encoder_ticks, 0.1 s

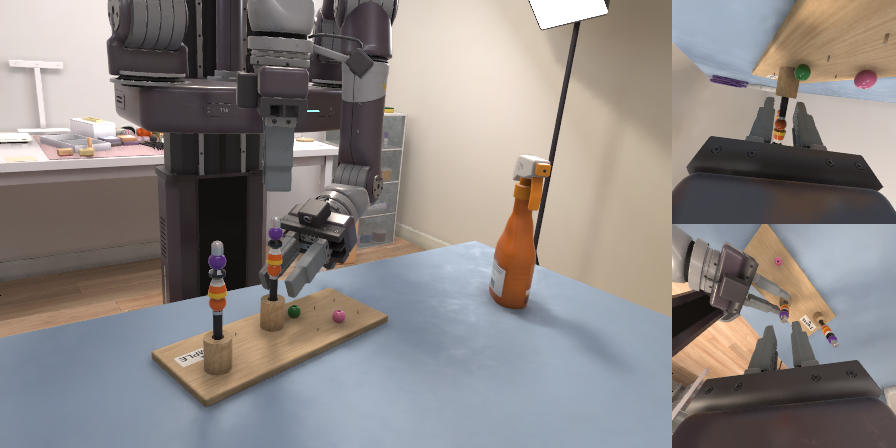R joints -5 23 25 94 0 39 116, 457 -157 202, -1 0 -100, 93 -36 -1, 24. L joints -27 51 50 74 -37 -63 3, 451 -142 68, 43 -81 -40, 88 47 -1, 28. Torso joints 788. Base. Camera 971 -428 330, -78 55 -30, 56 83 6
1995,2311,2330,3116,2050,2487,3366,24,1741,2633,2613,2892,1631,1334,2086,28,788,0,0,2048

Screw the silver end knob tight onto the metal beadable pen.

1994,2286,2308,3116,2050,2537,3366,24,1764,2607,2637,2925,1616,1310,2068,28,788,0,0,2048
